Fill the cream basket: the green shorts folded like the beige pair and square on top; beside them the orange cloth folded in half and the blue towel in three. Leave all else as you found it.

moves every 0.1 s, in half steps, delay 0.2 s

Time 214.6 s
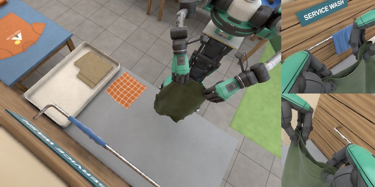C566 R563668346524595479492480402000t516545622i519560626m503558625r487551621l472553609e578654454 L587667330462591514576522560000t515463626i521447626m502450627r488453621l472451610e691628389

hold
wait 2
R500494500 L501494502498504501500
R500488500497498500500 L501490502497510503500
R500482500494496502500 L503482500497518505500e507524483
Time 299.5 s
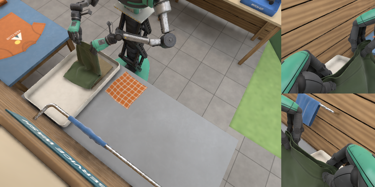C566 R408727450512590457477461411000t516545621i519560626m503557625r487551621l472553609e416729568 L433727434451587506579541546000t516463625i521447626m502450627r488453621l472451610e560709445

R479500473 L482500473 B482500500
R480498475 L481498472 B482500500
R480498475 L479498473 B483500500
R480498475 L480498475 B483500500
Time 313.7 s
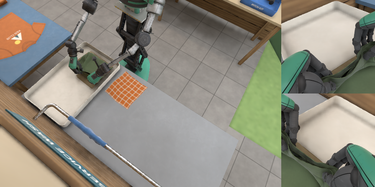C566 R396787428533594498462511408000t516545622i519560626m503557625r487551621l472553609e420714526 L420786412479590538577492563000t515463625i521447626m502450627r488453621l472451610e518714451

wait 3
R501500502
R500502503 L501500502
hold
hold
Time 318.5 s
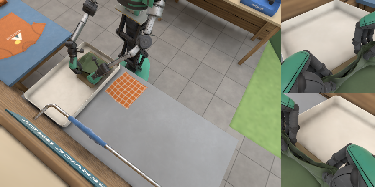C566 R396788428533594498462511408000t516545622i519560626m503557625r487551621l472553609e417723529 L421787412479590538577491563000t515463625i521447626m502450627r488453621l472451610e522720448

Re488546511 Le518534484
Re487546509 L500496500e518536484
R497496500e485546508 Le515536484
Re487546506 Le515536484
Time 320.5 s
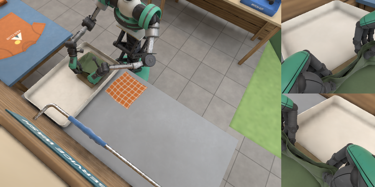C566 R396787428533594498462511408000t516545622i519560626m503557625r487551621l472553609e405763531 L421787412479590538577491563000t515463625i521447626m502450627r488453621l472451610e531752433

R501504502
hold
hold
hold
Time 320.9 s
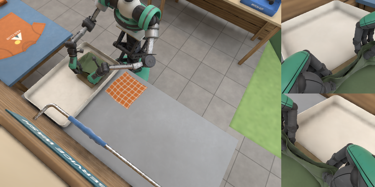C566 R396788428533594498462511408000t516545622i519560626m503557625r487551621l472553609e405764531 L420786412479590538577491563000t515463625i521447626m502450627r488453621l472451610e531753432

hold
R497502497502500499500 L499502496502500499500
R496502493503500497500 L496504493503500497500
R494504487506500495500 L492504488505500496500
R491506484509500495500 L491506484508500493500
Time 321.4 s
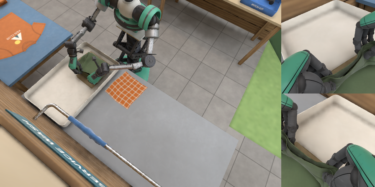C566 R396788428534594498462512408000t516545622i519560626m503557625r487551621l472553609e405764531 L420787412480590539577491563000t515463625i521447626m502450627r488453621l472451610e531753433

R490506482509500495500 L490506482508500493500
R491506484507500496500 L491506484509500495500
R492504488506500498500 L492502488507500496500
R496502493503500497500 L495502491
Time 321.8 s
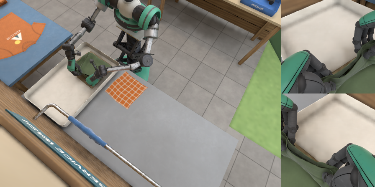C566 R394789425538593504463519409000t516545622i519560626m503557625r487551621l472553609e405760526 L418788409484589543577484562000t515463625i521447626m502450627r488453621l472451610e526752432

R497500497502500499500
hold
R500500500
L500500500
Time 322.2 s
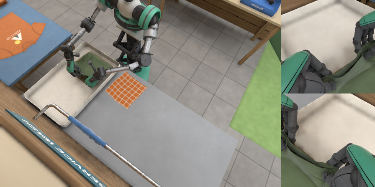C566 R393789423539592506463521409000t516545622i519560626m503557625r487551621l472553609e405758522 L418788407485588545577482562000t515463625i521447626m502450627r488453621l472451610e523751432

Rt504530483
Rt503522489i501480492m501492496r500502500l500502500 Lt504465483i498519491m503510493r500497501l500497500
R499500498t500504499i501490497m501497499r500506500l500506500 L499500498t501481493i499510496m502504496l500496500
R497500497500502500500t498489502i500500499m501503500r500509500l499508500 L497500497t499499498i499496499m501493498r500490501l500491500
R496500495498502501500t497489502i499499499m501501500r500506500l500506500 L496498495498500501500t499496499i498501499m499499498r500496500l500496500
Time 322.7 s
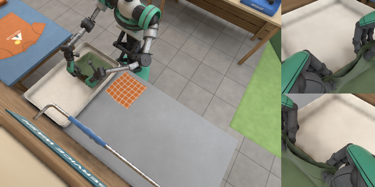C566 R393789423539592506463521409000t517545622i522560626m503558625r487552621l472554609e405757522 L418788407485588545577482562000t516463625i522447626m505448627r488451622l472450610e523751432

R495500494t498484502i500505499m501507500r500508500l500508500 L495498494t499502499i499496498m500495498r500493499l500494500
R495498494497500503500t499490501i500502499m500503500r500503500l501504500 L495498494497500503500t499501499i500498498m500497499r500497499
R495498491496502501500t500492500i500506500m500506500r500507500l501507500 L493500492497500503500t499507499i500492498m500491499r500492500l500494500
R492500491494502502500t500499500i500503500m500502500r500503500l500503500 L494500490496500501500t500504499i500496499m500497500r500496500
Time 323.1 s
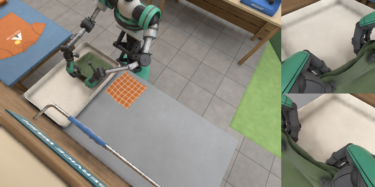C566 R392789422538592505462520410017t515530624i521562625m504562625r487562621l472564609e405757522 L416788406484588544577483562006t515464625i520443625m504443625r488444621l472442610e522751432

R491500489495502504500t500496500i500507500m500507500r500507500l500508500 L494500490496500501500t500508500i500493500m500494501r500493500l500493500
R491498489495502504500t500499500i500503500m500503500r500503500l500503500 L492500491495500504500t501505500i500496501r500495500l500493500
R492498488495502504500t500494500i500507500m500507500r500507500l500507500 L491500489495500504500t500509500i500492501m500491500r500490500l501491500
R494498490495502504500t501498500i500502500m500502500r500502500l500502500 L492498488495500504500t500503501i500497501m500497500r500496500l501496500
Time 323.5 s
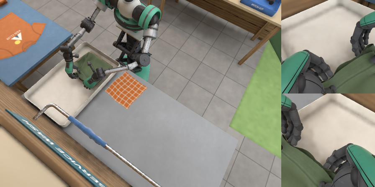C566 R390789420536593501461517410028t514525624i521568625m504568625r487569621l472571609e405757521 L415788404483589542577486562020t515470624i521435624m504436625r487436621l472435610e520750432

R494498490494502502500t501493500i500507500m500507500r500507500l500507500 L492498488495500504500t500507501i500494501m500493500r500493500l500493500
R492500488494502502500t500497500i500502500m500502500r500502500l500502500 L492498488495500504500t500503500i500497500m500497500r500497500l500496500
R491500487495502504500t500493500i500506500m500506500r501506500l500506500 L489498488493500504500t500508500i500493500m500492500r500492500l500492500
R490498485494502505500t500498500i500502500m500502500r501502500l500502500 L490498485491500505500t500501500i500499500m500499500r500499500l500499500
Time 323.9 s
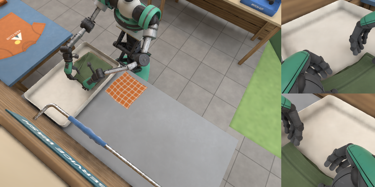C566 R388789417534594497459512410040t515519624i521575625m504575625r487575621l472577609e406756520 L413788401480590539578490562036t515478625i521428626m504427625r487427622l472426610e519750433

R487498482490502506500t500496500i500504500m500504500r500504500l500504500 L488498484492500507500t500505500i500495500m500495500r500495500l500495499
R486498481488502508500i500502500m500502500l500502500 L486498481491500508500t500502500i500498500m500499500r500498500l500498499
R486496481489502509500t500496500i500503500m500503500r500503500l500503500 L483496480488500508500t500506500i500494500m500495500r500495500l500494500
R484494479489502509500t500498500 L486496481488500508500t500502500i500498500m500499500r500499500l500498500
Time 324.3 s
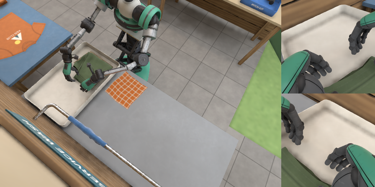C566 R386789414530595492458506410048t515516624i521578625m504578625r488579621l472581610e406755519 L411788398477591534578496563044t515483624i521424625m504423625r487423622l472421609e518750433

R484494482488502508500t500497500i500503500m500502500r500502500l500502500 L488496481489500509500t500504500i500496500m500496500r500496500l500497500
R488494484490502506500m500502500r500502500l500502500 L488496484489500509500t501502500i500498500m500498500r500498500
R492494488491502505500t500498500i500502500m500502500r500502500 L491496489491498508500t501503500i500497500m500497500r500497500l500497500
R496492493491502505500 L495494494494498505500m500498500r500498500
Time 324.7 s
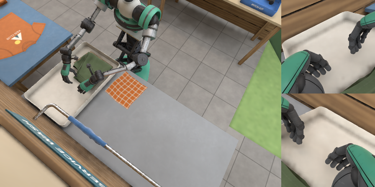C566 R382788409525596484456496410054t515512624i521581625m504581625r488581621l472584610e406755519 L407787393471592527578506562052t514487624i521419625m504420625r487419622l472417609e516750433

R496486501494502505500 L502486496494500502500
R497476505495502504500 L506476498494500502500t500501500
R494462511497500503500 L511460498495500504500
R492450515497500503500e476492515 L517448498497500503500
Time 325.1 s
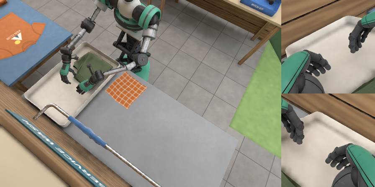C566 R381786408521596479455490411056t515511624i521583625m504582625r488583621l472585610e406756519 L406785392468592522577512562057t515489624i521417625m504417625r487417622l472415609e517750434

R490436516497500503500e472486517 L520436498497500503500
R489432518497500503500 L520432498497500503500
R487428519 L521430497497500503500
R489432518497500500500 L521430497
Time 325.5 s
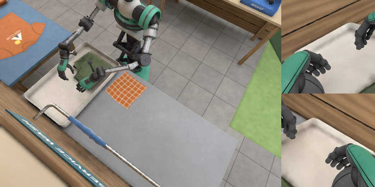C566 R379775411519595477455487411056t515511624i521583625m504582625r488583621l472585610e402755522 L410774391466592520577515562057t515489625i521417625m504417625r487417622l472415609e521749431

R489438518498500501500 L521436497498500501500e517474485
R492444515498500501500 L517444498498502501500
R494458511 L511460498
R495474507 L507474499
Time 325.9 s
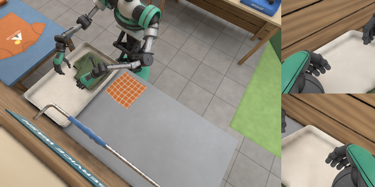C566 R377759415517595475456485412056t515511624i521583625m504582625r488583621l472585610e398751524 L414759390464592518577518562057t515489625i521417625m504417625r487417622l472415609e526743428

R497486503 L504488499500500500500
hold
hold
R501500502498500501500
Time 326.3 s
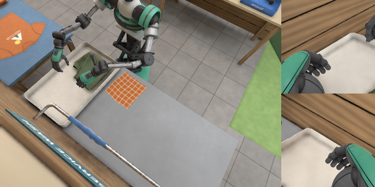C566 R376756416518595475456485412056t515511624i521583625m504582625r488583621l472585610e398749524 L415755390464592518577518561057t515489625i521417625m504417625r487417622l472415609e526742428

hold
hold
hold
B498504500
R500500500 B497511500
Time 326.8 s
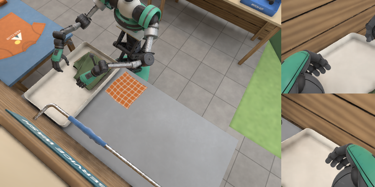C566 R376756416517595474456484412056t515511624i521583625m504582625r488583621l472585610e397750524 L415755390464592518577518561057t515489625i521417625m504417625r487417622l472415609e526742427

B495520500
B493527500
B491535499
B489541499
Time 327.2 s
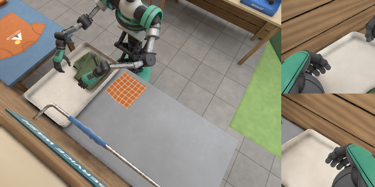C566 R382756413517595474456484412056t515511624i521583625m504582625r488583621l472585610e404750521 L422756387465592518577518561057t515489625i521417625m504417625r487417622l472415609e533742425

B488546499
L503498500 B487549500
B486553499
B486555499
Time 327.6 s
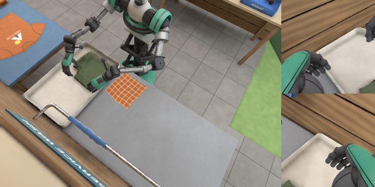C566 R398756407517595474455484412056t515511624i521583625m504582625r488583621l472585610e417750516 L437755381464592518577518561057t515489625i521417625m504417625r487417622l472415609e546742419

B486556499
B486554500
B486552499
B487549499
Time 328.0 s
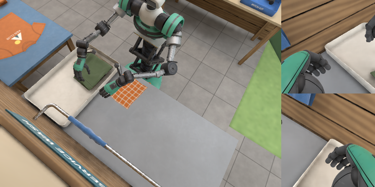C566 R422756396517595474455484412056t515511624i521583625m504582625r488583621l472585610e444750504 L461755370464592518577518561057t515489625i521417625m504417625r487417622l472415609e572742407

B488546499
B490540500
B491533500
B493526500
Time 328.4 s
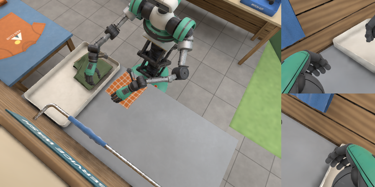C566 R441756388517595474455484412056t515511624i521583625m504582625r488583621l472585610e462750497 L479755362464592518577518561057t515489625i521417625m504417625r487417622l472415609e590742399

B495519499
B498511499
R496500501
hold
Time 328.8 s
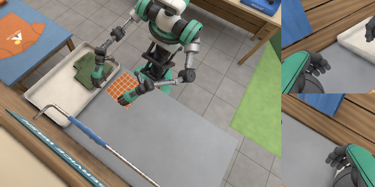C566 R449756385517595474455484412056t515511624i521583625m504582625r488583621l472585610e470750493 L487755359464592518577518561057t515489625i521417625m504417625r487417622l472415609e598742395

hold
hold
hold
hold
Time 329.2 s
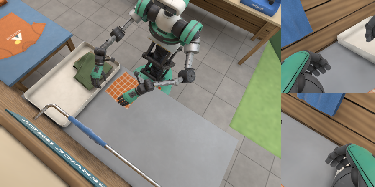C566 R447756385517595474455484412056t515511624i521583625m504582625r488583621l472585610e470750493 L486755359465592518577518561057t515489625i521417625m504417625r487417622l472415609e598742395

hold
hold
R504500505i500499500m500499500 L501500504499500498500r500501500l500501500
R508502509501500502500t500501500m500499500r500499500l500499500 L507502508t500498500i500502500m500502500r500502500l500502500
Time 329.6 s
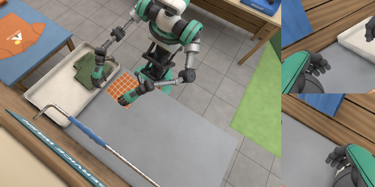C566 R448756385517595474455484412056t515511624i521583625m504582625r488583621l472585610e470750493 L487755359464592518577518561057t515489625i521417625m504417625r487417622l472415609e598742395

R515506517503498503500t500506500i500497500 L513508515498502494500t500495500m500501500
R520508523505498503500t500502500m500498500r500498500 L518510521496502493500t500498500m500502500r500502500l500502500
R526512530507498505500t500505500i500497500l500498500 L522514528495502491500t500496500i500502500
R530514535508498506500t501500500i500499500m500498500r500498500l500499500 L526518533494502490500t500492499i500505500m500503500r500502500l500502500
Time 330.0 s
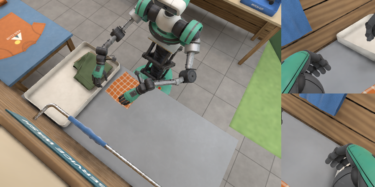C566 R450757387516596475456484412052t515514624i521581625m504582625r488582621l472584610e470751494 L489756361467593517578517560053t515486625i521419625m504418625r487418622l472417609e599742395

R537516539508498506500t500503500i500498500l500498500 L531520539494502487500t500498500i500501500m500501500l500501500
R541518544510496505500t500499500i500499500m500498500r500498500 L534522542494502487500t500494499i500504499m500503499r500502500l500501500
R542522548511496506500t500504500i500498500l500498500 L537524545492504485500t500503500i501500500m500501500l500501500
R544524550511496506500t500501500m500498500r500498500 L538528546492504485500t500502500i500501500m500502500r500502500l500502500
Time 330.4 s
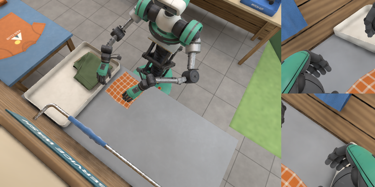C566 R457760395512597481458488410048t515516624i521578625m504579625r488580621l472582610e470755499 L495761368474596513580513559046t515482624i521422625m504421625r487420622l472418609e605744395

R545524551511496506500t500504500i500498500l500498500 L539530548492504485500
R548526551511496506500t499500500m500498500r500498500 L539532551492504485500i500501500m500502500r500502500l500502500
R548528551511496506500t500499500 L539532551492504485500t500497500i500502500m500501500
R545530551511496506500t500499500i500499500m500498500r500498500l500499500 L538534549492502485500t500499500m500502500r500502500l500502500
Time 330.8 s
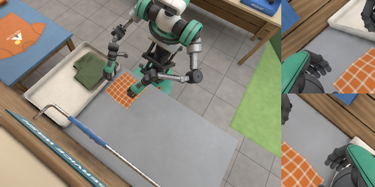C566 R466765405507599488461492408043t515519624i521576625m504577625r488578621l472580610e470760507 L503767377484598508583509556045t515483624i521423625m504423625r487422622l472420609e612745396

R542530548510498505500t500504500i500498500m500499500l500498500 L537534548494502487500t500495500i500503500m500501500
R541532547510498505500t500502500m500498500r500498500l500499500 L534534545495502488500t500499500i500502500m500502500r500502500l500502500e525500504
R537532545507498505500t500503500l501498500 L533534540495502488500t500497500i500502500m500501500e524498503
R533530540507498505500t501508499i500496500m500497500r500498500l501498500 L530534537496502490500t500493499i500504500m500503500r500502500l500502500
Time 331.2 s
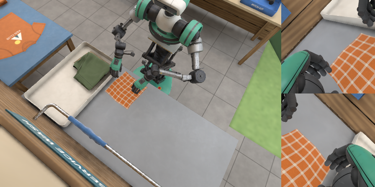C566 R475772416503600495463497407040t515520625i521575625m504575625r488576621l472578610e471764514 L512774387494600503584504554040t515480624i521426625m504425625r487424622l472422609e618747397

R528532534t500501500i500499500m500499500 L525536534498502494500t500499500i500501500m500500501r500501500
R522532528503498500500t500498500 L519534528499502496500t500502500i500499500m500501500
R518538524 L515536524
R516542521 L514540519
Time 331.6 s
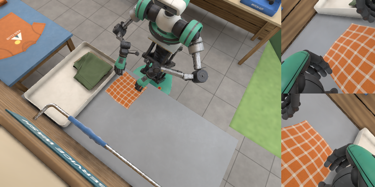C566 R482779424500600499464499407034t515524624i521572625m504573625r488574621l473576610e472768521 L518781395499600500585501553034t515476624i521428625m504426626r487426622l472425609e623747398

R514550519 L514546519
R512556519 L513548521
R512556516 L510546518
R510550515 L509542513
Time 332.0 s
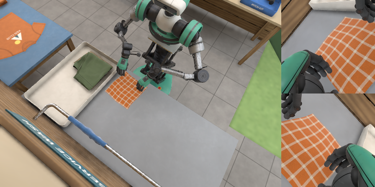C566 R485788429500600500464500407037t515521624i521573625m504573625r488574621l473576610e474770528 L521790399500600500585500552037t515479624i521427625m504427625r487426622l472425609e627750401

R508538512 L508532509
R504526507e501500513 L505522506
R503514503e497498505
hold
